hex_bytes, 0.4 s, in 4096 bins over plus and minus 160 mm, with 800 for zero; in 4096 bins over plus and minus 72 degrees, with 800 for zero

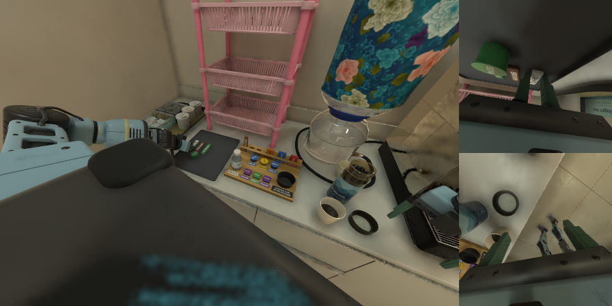R 444 387 128, 0 100 0, 30 0 -95, 100. L -208 527 613, 28 71 64, -91 -2 41, 19. Base. Head 39 43. Camera 549, 0 68 73, 100 0 0

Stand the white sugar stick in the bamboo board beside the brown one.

80080080080080080017577F7FE77E8037FC7F7D91800800800800800
